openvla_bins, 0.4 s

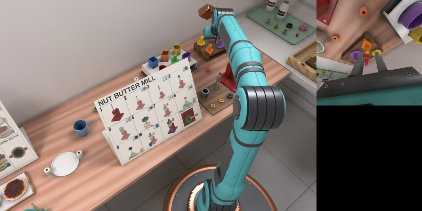R 272 -327 1333, -2 20 98, -100 3 -3, 32. Base. Camera 1006, 0 -60 -80

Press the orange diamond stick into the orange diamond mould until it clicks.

131 129 141 128 128 128 75 128 128 128
